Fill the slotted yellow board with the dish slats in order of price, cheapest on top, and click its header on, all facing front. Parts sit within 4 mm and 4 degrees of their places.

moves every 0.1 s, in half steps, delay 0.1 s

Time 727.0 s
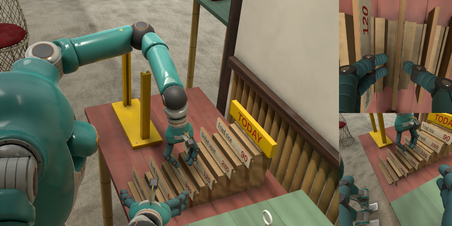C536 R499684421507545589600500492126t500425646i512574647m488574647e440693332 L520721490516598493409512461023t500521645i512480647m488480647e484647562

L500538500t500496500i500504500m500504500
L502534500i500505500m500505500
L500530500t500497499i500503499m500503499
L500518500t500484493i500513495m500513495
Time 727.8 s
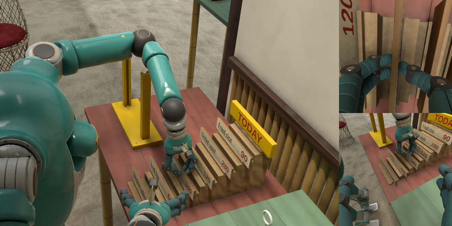C536 R499684421507545589600500492126t500425646i512574647m488574647e440693332 L520731490516598493409512461005t500511643i512489645m488489645e485654561

Lt500470479i500525486m500525486
Lt500469479i500527485m500527485
hold
hold
L500474500
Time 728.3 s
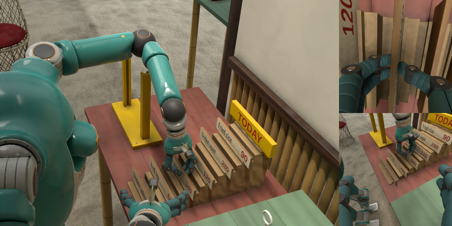C536 R499684421507545589600500492126t500425646i512574647m488574647e440693332 L520731490516598493409512461002t500509642i512490645m488490645e485654561

L500446500
L498418504
L494400512
L490392522502500502500e478434520
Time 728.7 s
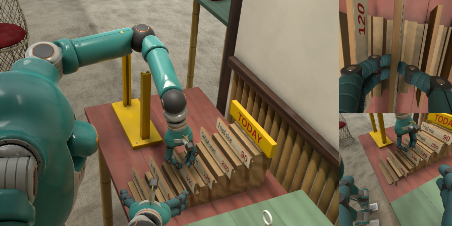C536 R499684421507545589600500492126t500425646i512574647m488574647e440693332 L520721490516598493409513461002t500509642i512490645m488490645e484648562

L488394528e472434524
L486394532
L486396538
L484396540
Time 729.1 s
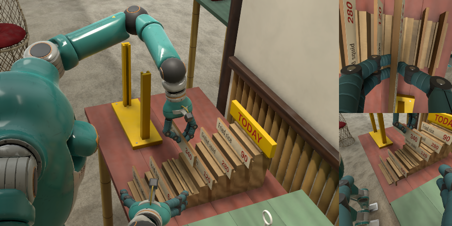C536 R499684421507545589600500492126t500425646i512574647m488574647e440693332 L518698496516599494409512461002t500509642i512490645m488490645e478635567

L482398542500502502500
L480404548
L476408556e448462534
L470424570500500500500e438470542
